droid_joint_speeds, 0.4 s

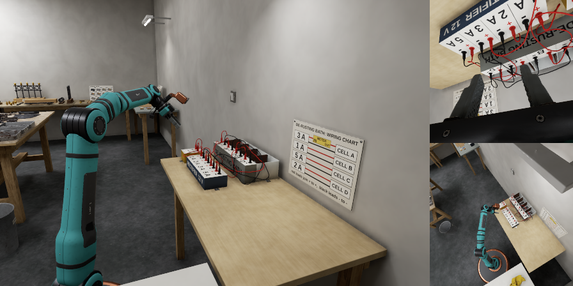R joints -47 10 79 -39 82 79, 665 435 297, 56 -33 -76, 50 87 -1, 52. Camera 77 -890 619, 51 81 -28, 85 -53 1

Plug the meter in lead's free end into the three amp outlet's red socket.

[-0.14, 0.07, -0.42, 0.52, 0.30, -0.43, 0.48]
